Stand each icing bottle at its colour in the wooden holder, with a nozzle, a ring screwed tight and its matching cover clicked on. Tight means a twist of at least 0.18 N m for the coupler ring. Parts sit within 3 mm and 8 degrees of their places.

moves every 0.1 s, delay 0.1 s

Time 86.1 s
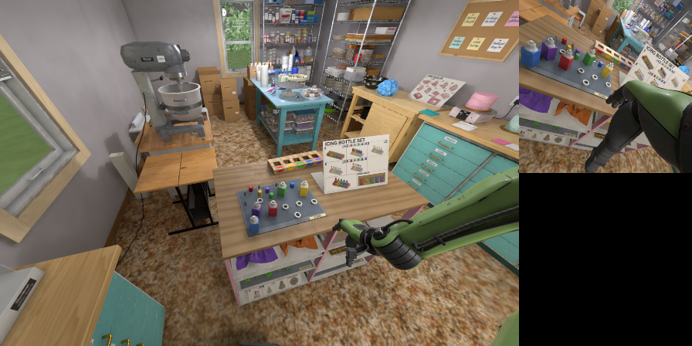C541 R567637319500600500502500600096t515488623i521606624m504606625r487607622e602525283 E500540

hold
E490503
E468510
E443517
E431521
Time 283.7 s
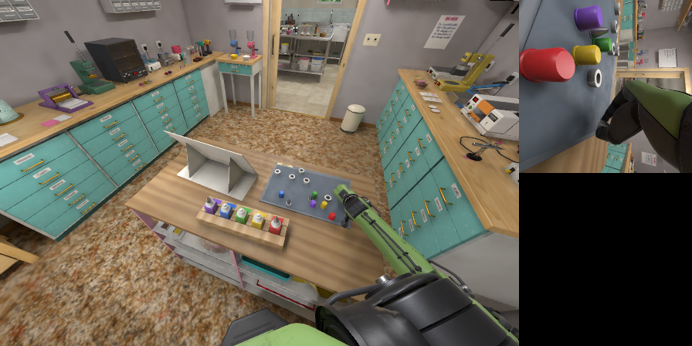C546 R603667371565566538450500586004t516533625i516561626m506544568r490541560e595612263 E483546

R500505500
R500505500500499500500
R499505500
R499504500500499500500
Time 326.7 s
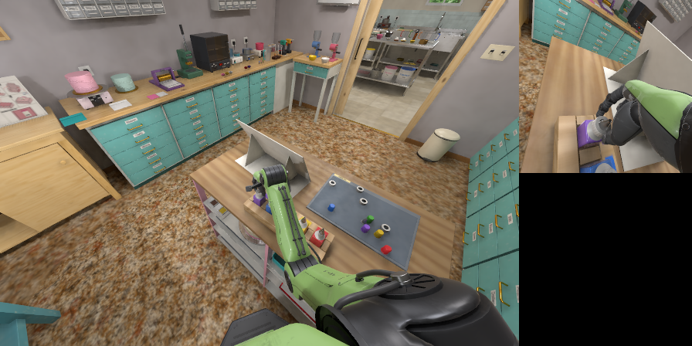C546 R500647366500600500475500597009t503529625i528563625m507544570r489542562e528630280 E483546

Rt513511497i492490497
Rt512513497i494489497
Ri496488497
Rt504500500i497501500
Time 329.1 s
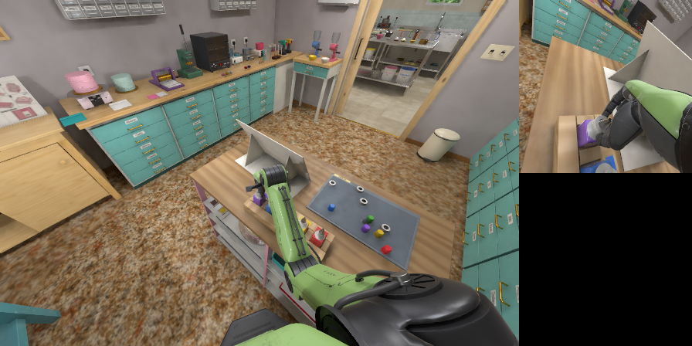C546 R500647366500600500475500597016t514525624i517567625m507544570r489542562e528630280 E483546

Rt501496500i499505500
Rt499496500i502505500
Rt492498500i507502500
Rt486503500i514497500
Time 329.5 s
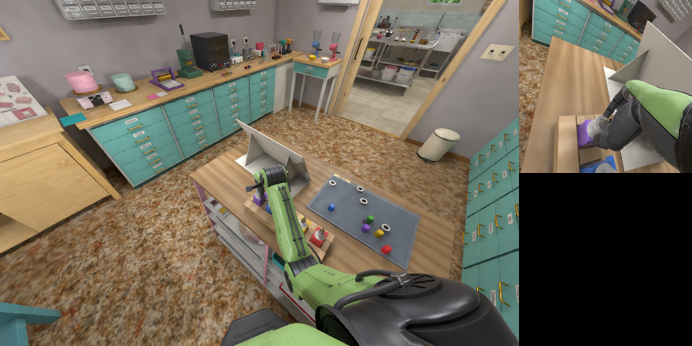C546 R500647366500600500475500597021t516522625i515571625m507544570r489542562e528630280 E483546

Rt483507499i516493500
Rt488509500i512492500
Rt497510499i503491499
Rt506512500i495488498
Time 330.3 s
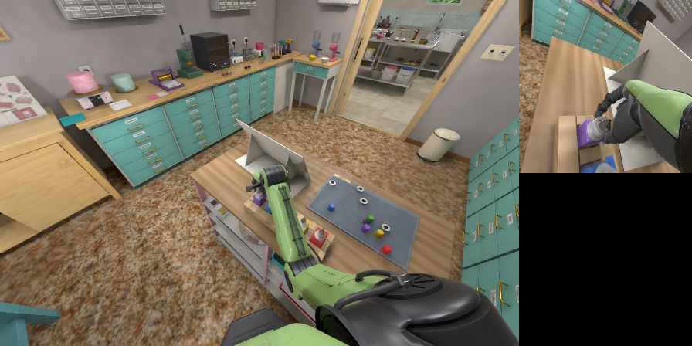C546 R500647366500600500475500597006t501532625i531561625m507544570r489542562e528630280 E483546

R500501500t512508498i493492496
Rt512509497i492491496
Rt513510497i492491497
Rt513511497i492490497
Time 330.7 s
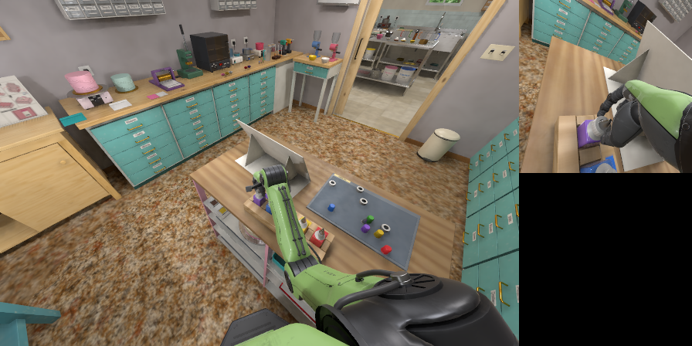C546 R500647366500600500475500597011t505528624i526564625m507544570r489542562e528630280 E483546

Rt512513497i494489497
hold
Rt504500500i497502500
Rt502497499i499505500
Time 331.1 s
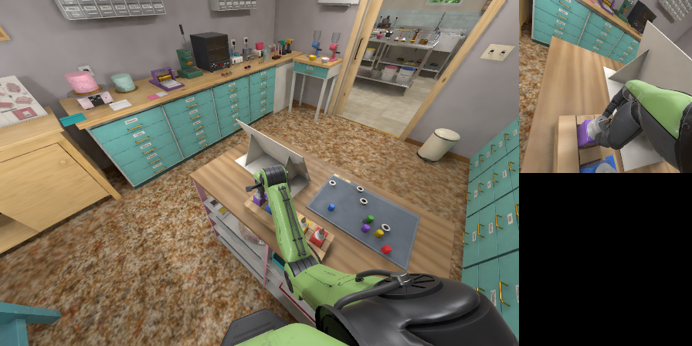C546 R500647366500600500475500597016t515525625i516567625m507544570r489542562e528630280 E483546

Rt501496499i500505500
Rt496497499i505503499
Rt488501500i511499500
Rt483506500i516495500
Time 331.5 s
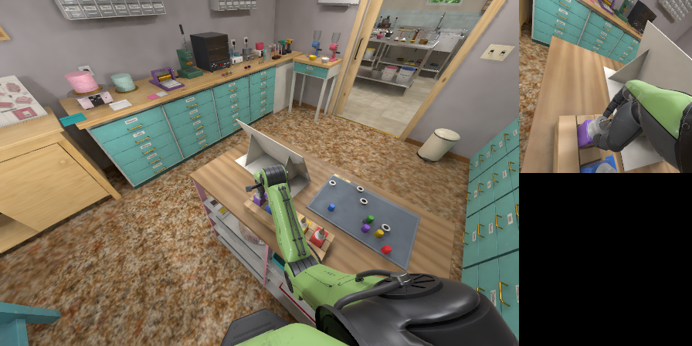C546 R500647366500600500475500597022t516521624i517571625m507544570r489542562e529630280 E483546

Rt484508500i514493500
Rt493509500i507491499
Rt503511499i498489498
Rt509513499i493487497
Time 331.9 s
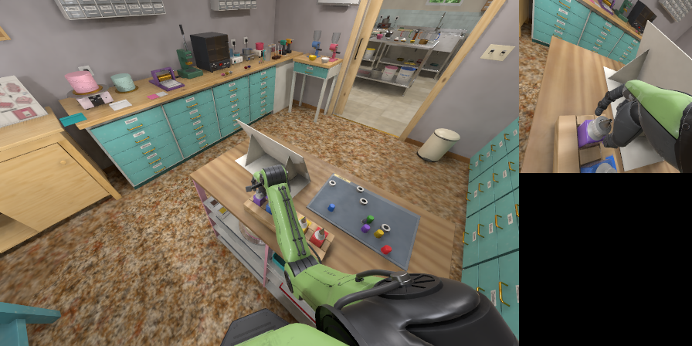C546 R500647366500600500475500597012t498528624i534565625m507544570r489542562e529630280 E483546

Rt511509500i493490498
hold
Rt511507499i493492497
Rt511508498i492492496
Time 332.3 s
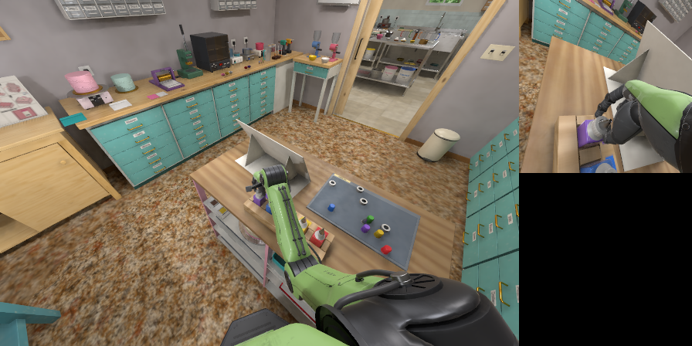C546 R500647366500600500475500597007t501531625i531561625m507544570r489542562e528630280 E483546

Rt512508497i492492496
Rt513510497i492491496
Rt513511497i493490497
Rt512512497i494489497
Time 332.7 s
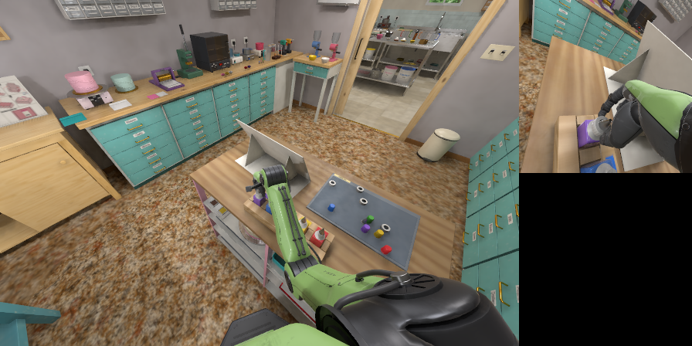C546 R500647366500600500475500597013t507527624i524565625m507544570r489542562e528630280 E483546

Rt510513496i495489497
Rt504500500i496501500
Rt502497500i498503500
Rt500496500i499505500
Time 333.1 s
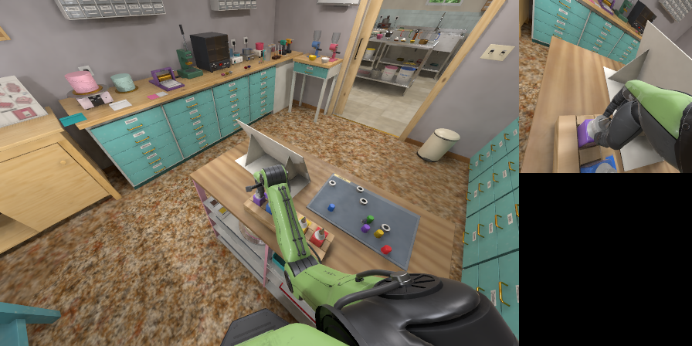C546 R500647366500600500475500597016t516525625i516567625m507544570r489542562e528630280 E483546

Rt498497499i503504499
Rt491500500i509501500
Rt485504500i515497500
Rt483507500i516493500
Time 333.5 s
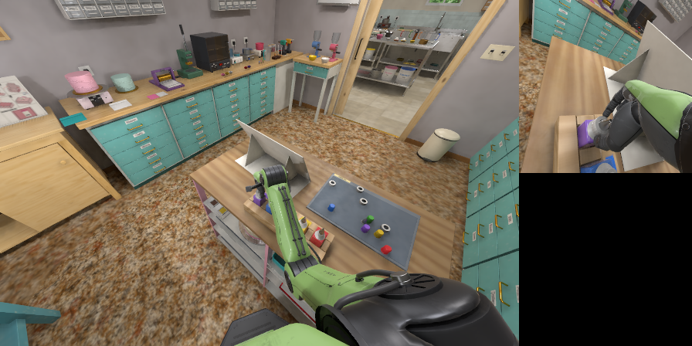C546 R500647366500600500475500597022t514521624i519572625m507544570r489542562e528630280 E483546

Rt490509500i510492500
Rt499510499i501490499
Rt507513499i494487498
Rt510513498i492487496
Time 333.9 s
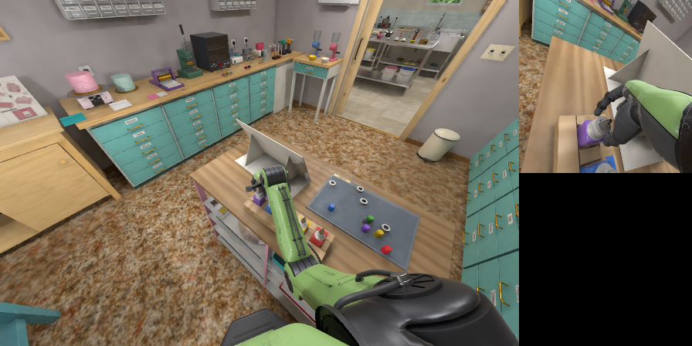C546 R500647366500600500475500597009t499530625i533563625m507544570r489542562e529630280 E483546

Rt511508499i494491497
Rt511507499i493491497
Rt512507499i493491497
Rt512508498i492491496
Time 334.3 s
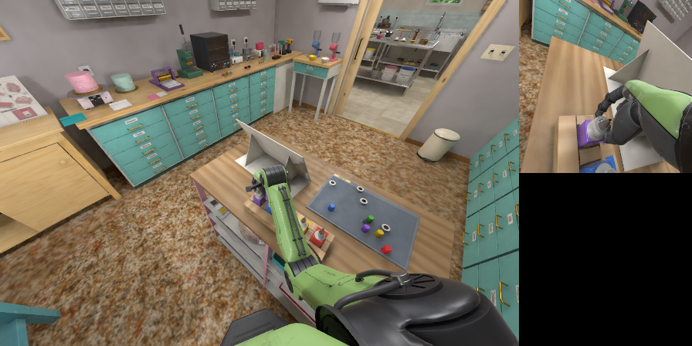C546 R500647366500600500475500597007t502531624i531562625m507544570r489542562e528630280 E483546

Rt513509497i492491496
Rt513510497i492491496
R500500500t513512497i493490497
Ri494489497
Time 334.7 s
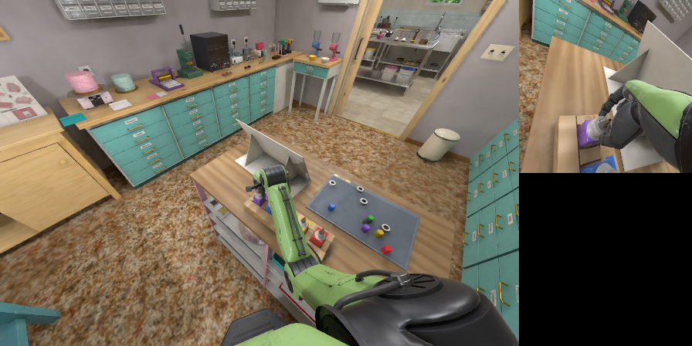C546 R500647366500600500475500597014t509526624i523566625m507544570r489542562e528630280 E483546

Rt508514496
Rt503499500i497502500
Rt501495500i499505500
Rt499495500i500505500
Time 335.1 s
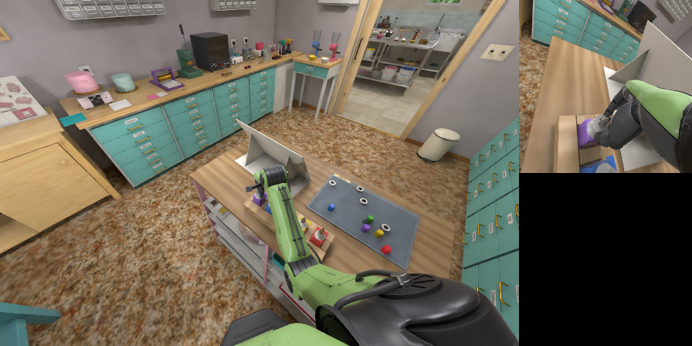C546 R500647366500600500475500597016t516525625i515568625m507544570r489542562e528630280 E483546

Rt494497499i506502499
Rt487502500i513498500
Rt483507500i517494500
Rt487509500i513492500
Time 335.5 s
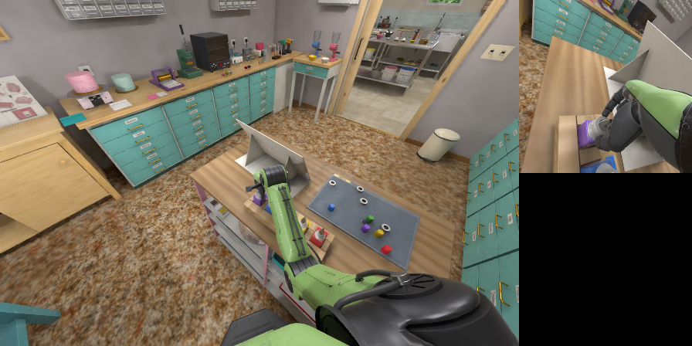C546 R500647366500600500475500597022t511521624i521571625m507544570r489542562e528630280 E483546

Rt495510499i504491499
Rt504512499i496489498
Rt509513499i492487497
Rt511508500i494490498
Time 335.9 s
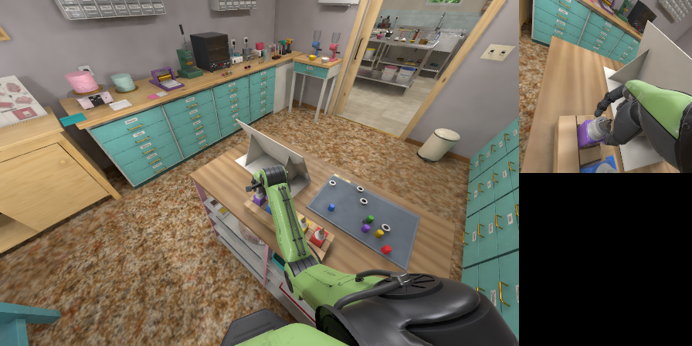C546 R500647366500600500475500597007t499531624i532561625m507544570r489542562e528630280 E483546

Ri494491497
Rt512507499i494491497
R500501500t512508498i493491496
Rt513509497i492491496
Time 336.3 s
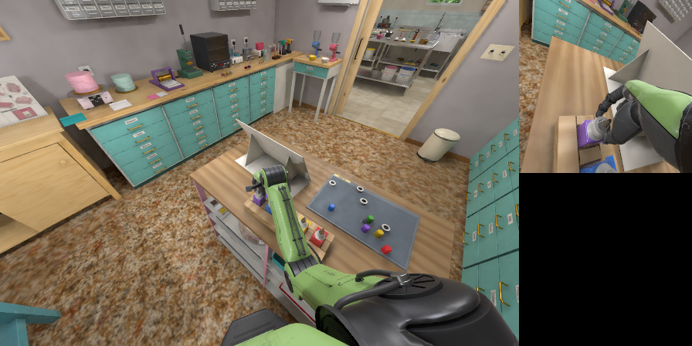C546 R500647366500600500475500597008t502530625i529562625m507544570r489542562e528630280 E483546

Rt513510497i492491496
Rt513511497i492491497
Rt512512497i494490497
Rt511514496i496489496
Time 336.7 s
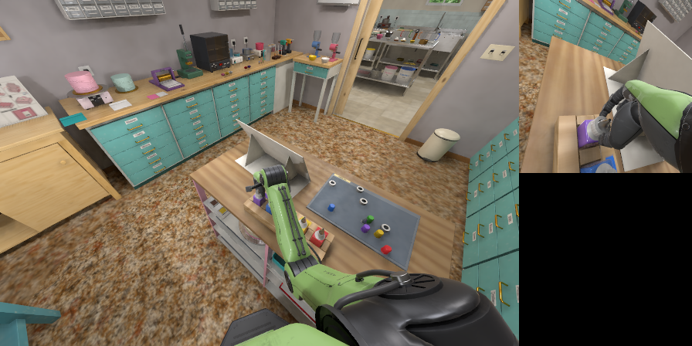C546 R500647366500600500475500597014t509526625i521565625m507544570r489542562e528630280 E483546

Rt505500500i497502500
Rt503497500i498504500
Rt501496500i499505500
Rt497497500i503504500
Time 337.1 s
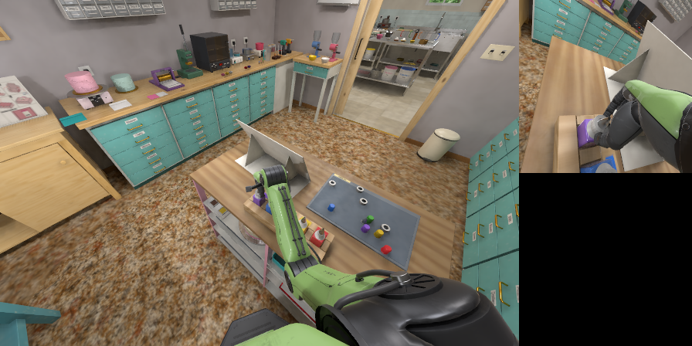C546 R500647366500600500475500597018t516524625i515569625m507544570r489542562e528630280 E483546

R500500500t489500500i510500500
Rt484504499i516495500
Rt484508500i516492500
Rt491509500i508492500
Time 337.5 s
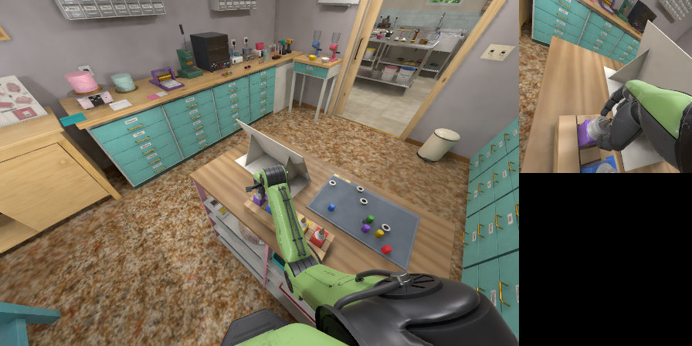C546 R500647366500600500475500597020t507522625i525570625m507544570r489542562e529630280 E483546

Rt501511500i499490499
Rt508513499i493487497
Rt510512498i493488496
Rt511507499i494491497
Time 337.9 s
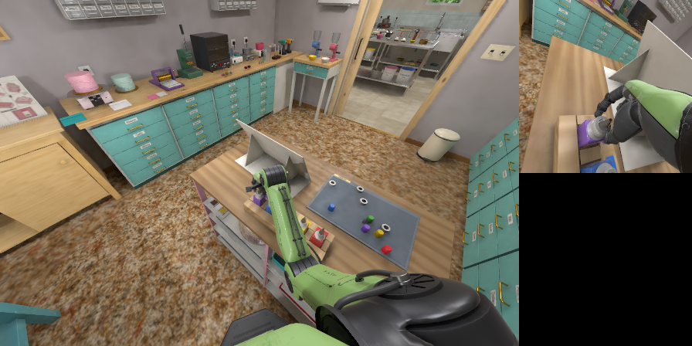C546 R500647366500600500475500597006t500532625i532561625m507544570r489542562e529630280 E483546

Rt511507499i493491497
Rt512507499i493492497
Rt512508498i492492496
Rt513509497i492491496
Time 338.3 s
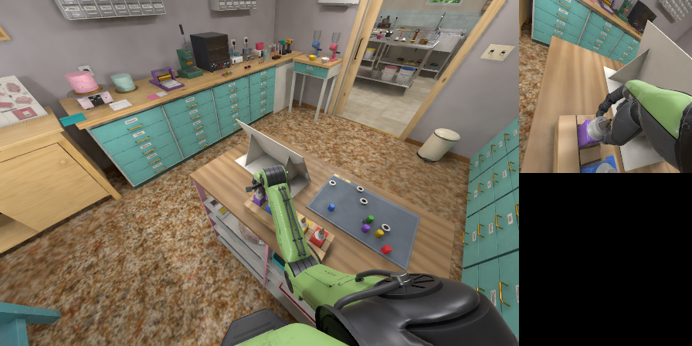C546 R500647366500600500475500597009t503530625i528562626m507544570r489542562e528630280 E483546

Rt513510497i492491496
Rt513512497i494490497
Ri495489497
Rt508514496
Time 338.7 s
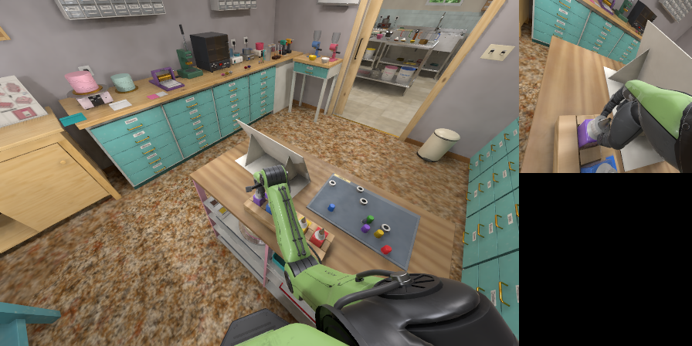C546 R500647366500600500475500597015t512525625i519566625m507544570r489542562e528630280 E483546

Rt502498499i497503500
Rt501495499i499505500
Rt498495500i501505500
Rt492498500i508502500
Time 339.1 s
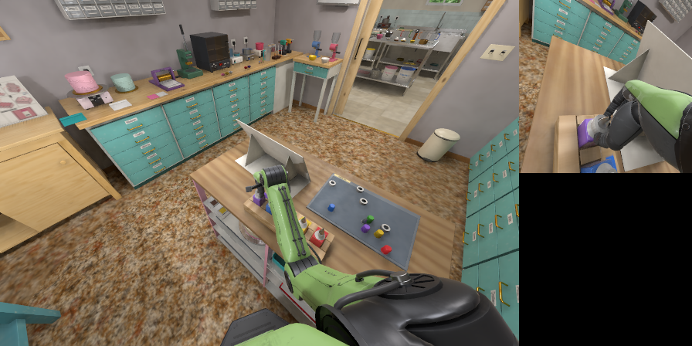C546 R500647366500600500475500597018t517524624i515569625m507544570r489542562e528630280 E483546

Rt485503500i514498500
Rt483507500i517493500
Rt488509500i511492500
Rt498510500i503490499
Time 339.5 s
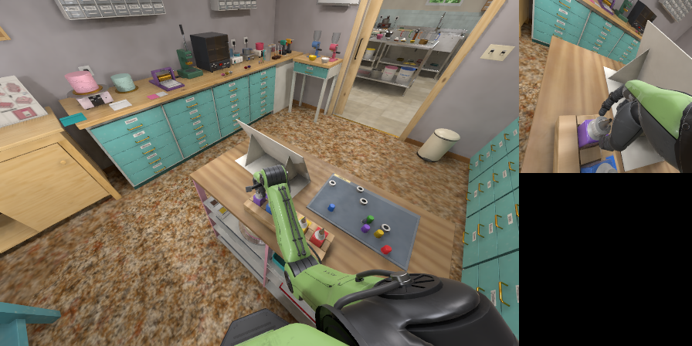C546 R500647366500600500475500597018t503524624i529569626m507544570r489542562e528630280 E483546

Rt506512499i495488497
Rt510513499i493487497
Rt511508499i494491497
R500500500i494491497
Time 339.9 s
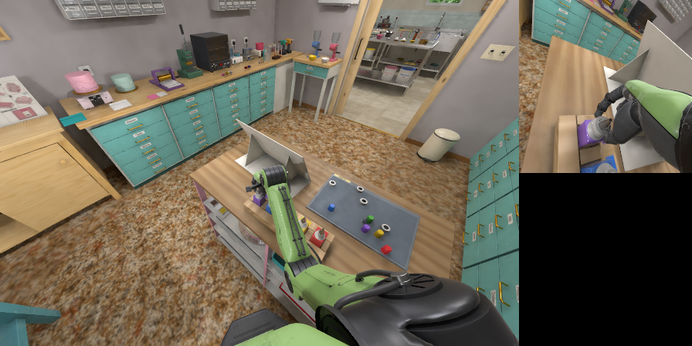C546 R500647366500600500475500597005t500532624i532561625m507544570r489542562e529630280 E483546

Rt511507499i493492497
Rt512508498i492492496
Rt513508497i492492496
Rt514510497i492491496
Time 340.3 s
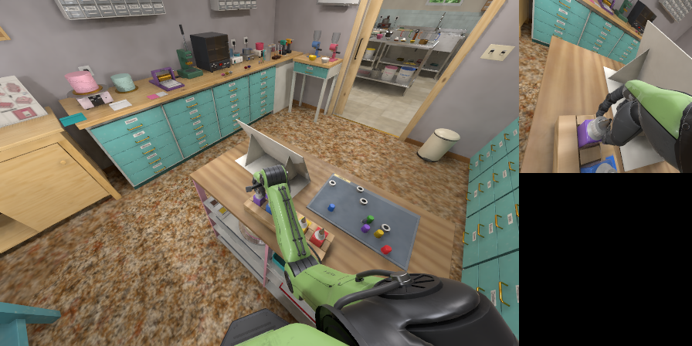C546 R500647366500600500475500597010t503529624i528563625m507544570r489542562e528630280 E483546

Rt513511497i493490497
Rt512513497i494489497
Ri496489497
Rt504499500i496502500
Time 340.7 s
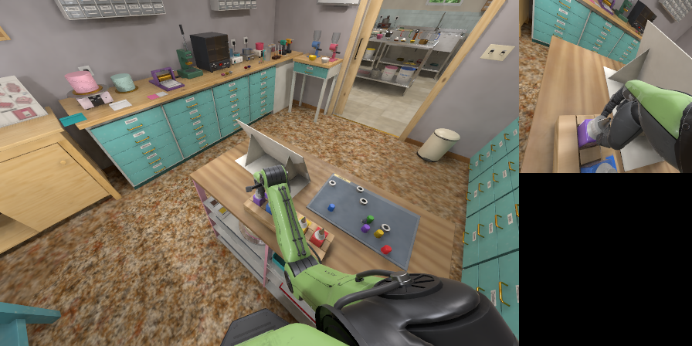C546 R500647366500600500475500597015t513525625i519567625m507544570r489542562e528630280 E483546

Rt502496500i498505500
Rt500495499
Rt496497500i505503500
Rt488501500i512499500
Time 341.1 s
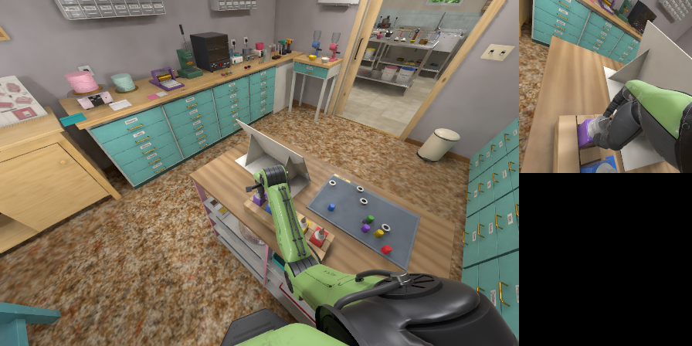C546 R500647366500600500475500597021t517522625i515571625m507544570r489542562e528630280 E483546

Rt483506500i516495500
Rt484508500i514493500
Rt493509499i506491499
Rt503512499i498489498
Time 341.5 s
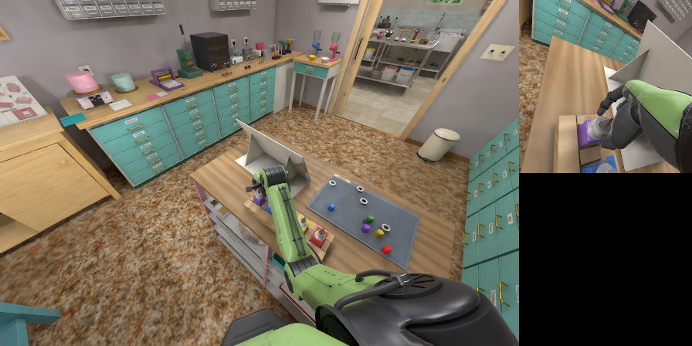C546 R500647366500600500475500597016t500525625i531567626m507544570r489542562e528630280 E483546

Rt509514499i493487497
Rt511509500
Ri494491498
Rt511507499i493491497
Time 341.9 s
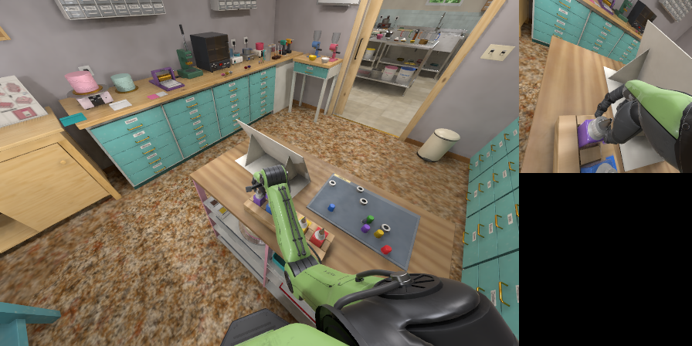C546 R500647366500600500475500597005t500532624i531561625m507544570r489542562e529630280 E483546

R500501500t511507498i492492496
Rt512508497i492491496
Rt513509497i492491496
Rt513511497i493491497
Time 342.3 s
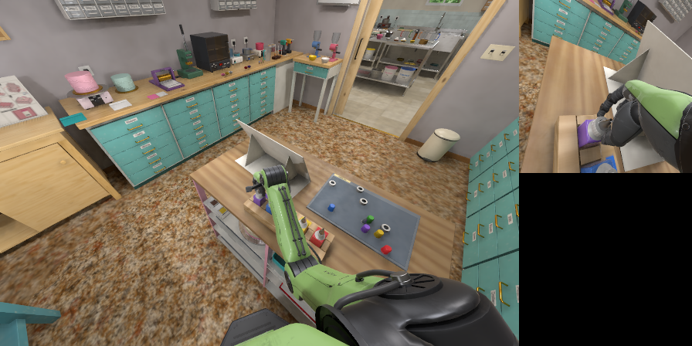C546 R500647366500600500475500597011t504528624i526564625m507544570r489542562e529630280 E483546

Rt513512497i494490497
Ri496489497
Rt505500500i496501500
Rt503498499i498504500
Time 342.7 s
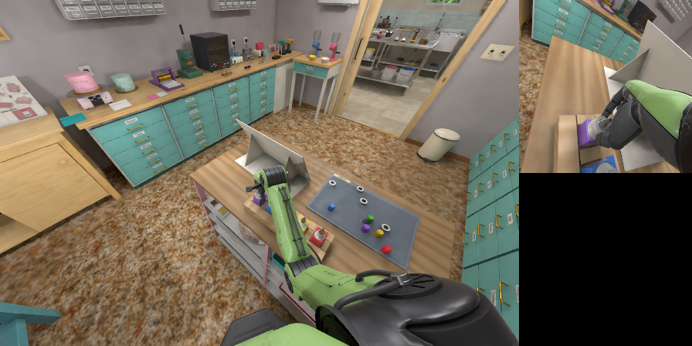C546 R500647366500600500475500597016t514525625i517566625m507544570r489542562e528630280 E483546

Rt502496499i499505500
Rt498497500i502504500
Rt491499500i509501500
Rt485504500i515496500
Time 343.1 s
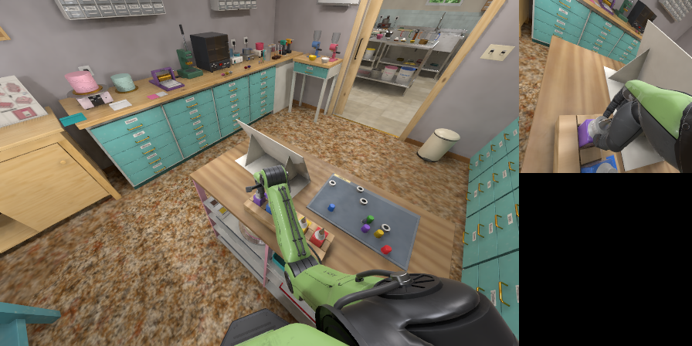C546 R500647365500600500475500597022t516521624i516571625m507544570r489542562e529630280 E483546

Rt483508500i516493500
Rt489509500i509492500
Rt499511500i501490499
Rt507513499i494488497
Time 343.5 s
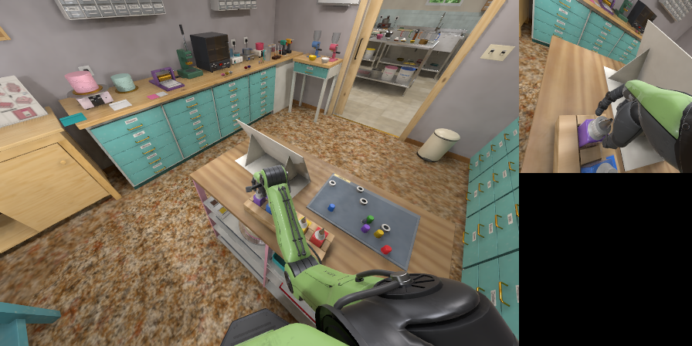C546 R500647366500600500475500597013t498527625i533566626m507544570r489542562e529630280 E483546

Rt510513498i493487496
Rt511508499i494491497
Rt511507499i493491497
Rt512506499
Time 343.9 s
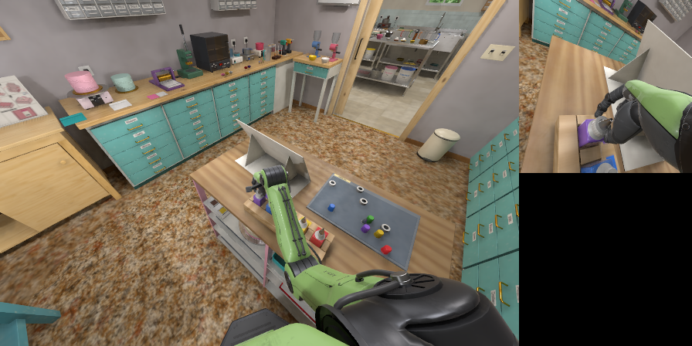C546 R500647366500600500475500597005t500533624i531561625m507544570r489542562e529630280 E483546

Rt512508498i492491496
Rt513509497i492491496
Rt513510497i492491496
Rt512512496i493490496
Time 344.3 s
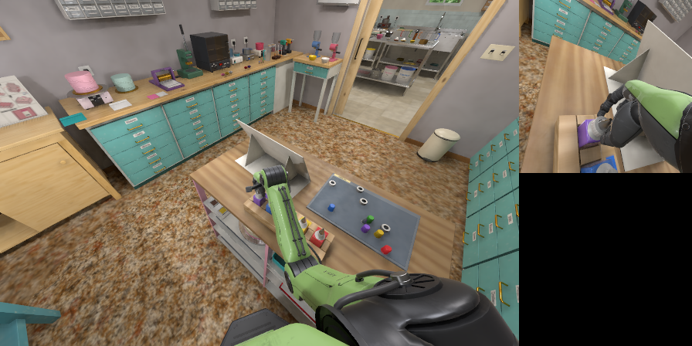C546 R500647366500600500475500597012t506527625i525564625m507544570r489542562e529630280 E483546

Rt511513496i494489496
Ri496488497
Rt503499500i497502500
Rt501496500i499505500
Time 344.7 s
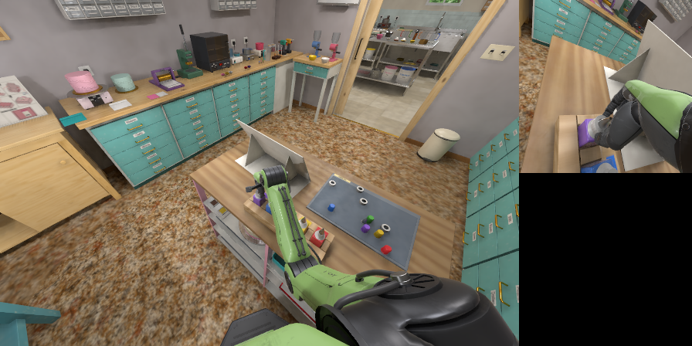C546 R500647365500600500475500597016t516525624i516567625m507544570r489542562e529630280 E483546

Rt499495500i501505500
R500500500t493497500i506503500
Rt486502500i513498500
Rt483507500i517494500
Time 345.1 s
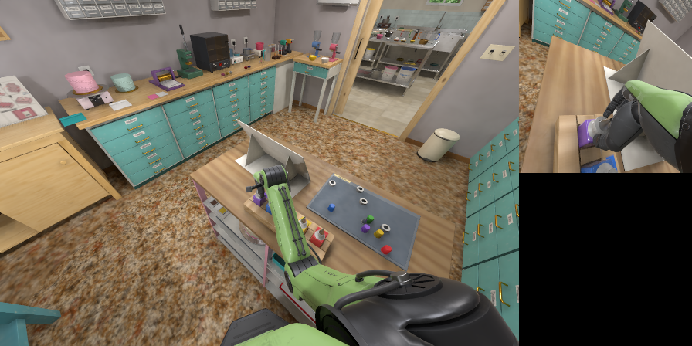C546 R500647366500600500475500597022t515521624i517572625m507544570r489542562e529630280 E483546

Rt487509500i513492500
Rt495510499i504491499
Rt504512499i496488498
Rt509513499i492487497
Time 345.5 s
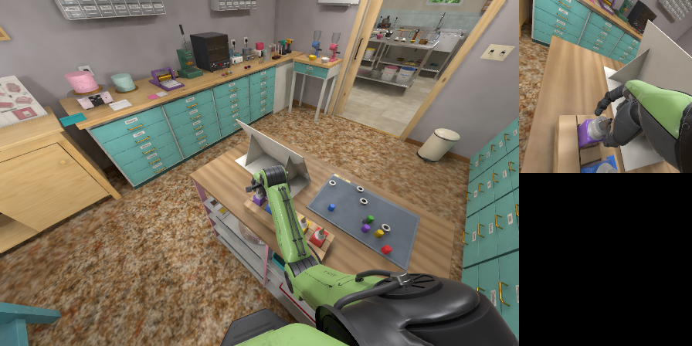C546 R500647366500600500475500597010t498529624i533564625m507544570r489542562e529630280 E483546

Rt511508500
Ri494491497
Rt512507499i494491497
Rt512508498i493491496
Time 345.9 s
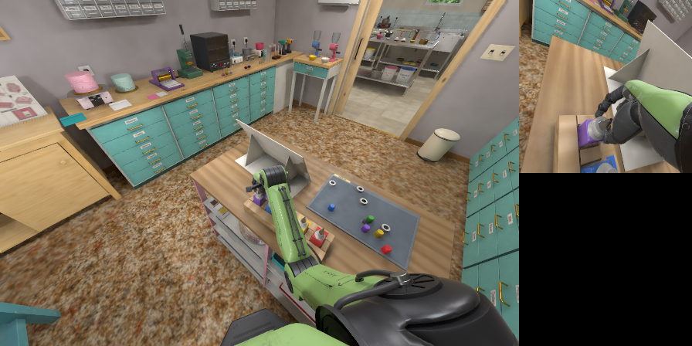C546 R500647366500600500475500597007t501531625i530562625m507544570r489542562e529630280 E483546

Rt513508497i492491496
Rt513509497i492491496
Rt513511497i492490497
Rt511513497i493489497
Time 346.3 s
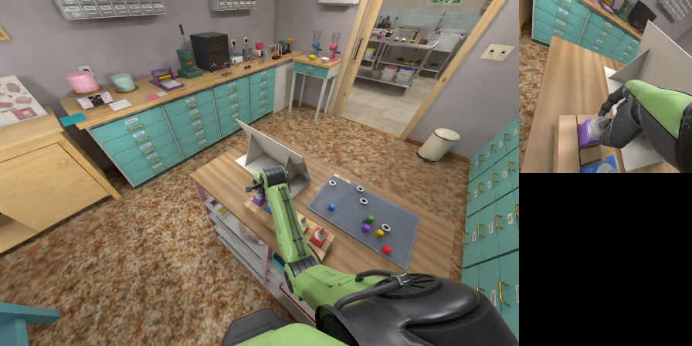C546 R500647366500600500475500597013t508526624i524565625m507544570r489542562e528630280 E483546

Rt510514496
Rt504500499i497501499
Rt502497499i499504499
Rt501496500i500505500
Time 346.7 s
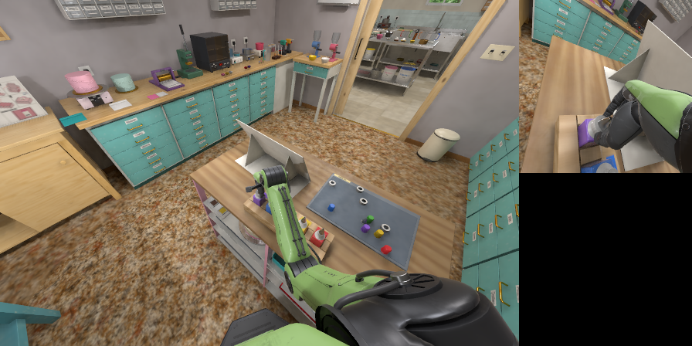C546 R500647366500600500475500597016t516525624i515567625m507544570r489542562e528630280 E483546

Rt497497500i504504500
Rt489500500i510500500
Rt483504500i515495500
Rt484508500i515492500
